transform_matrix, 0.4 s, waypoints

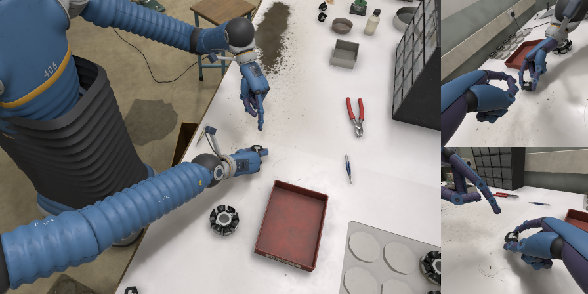R 738 19 23, -19 66 -72, 96 28 1, 0, tips 25 59 142, 24 97 145, 6 31 67, -9 29 62. L 708 119 94, -5 -26 -96, -86 50 -9, 0, tips 35 -90 107, 29 -118 142, 5 -31 68, -8 -28 61. Camera 866 -547 858, -20 55 -81, 94 33 -1
right matrix: -0.205 0.960 -0.188 0.738 0.694 0.279 0.663 0.019 0.690 0.005 -0.724 0.023; gripper: 0.000; thumb: 0.025 0.059 0.142; index: 0.024 0.097 0.145; middle: 0.006 0.031 0.067; ring: -0.009 0.029 0.062
left matrix: -0.500 -0.864 -0.053 0.708 -0.828 0.495 -0.264 0.119 0.254 -0.089 -0.963 0.094; gripper: 0.000; thumb: 0.035 -0.090 0.107; index: 0.029 -0.118 0.142; middle: 0.005 -0.031 0.068; ring: -0.008 -0.028 0.061

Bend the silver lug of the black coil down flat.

right matrix: -0.141 0.983 -0.121 0.779 0.699 0.185 0.691 -0.020 0.701 0.013 -0.713 0.064; thumb: 0.026 0.064 0.140; index: 0.024 0.093 0.145; middle: 0.006 0.030 0.068
left matrix: -0.448 -0.893 -0.045 0.681 -0.863 0.446 -0.240 0.198 0.234 -0.068 -0.970 0.134; thumb: 0.035 -0.090 0.106; index: 0.029 -0.117 0.143; middle: 0.005 -0.031 0.067
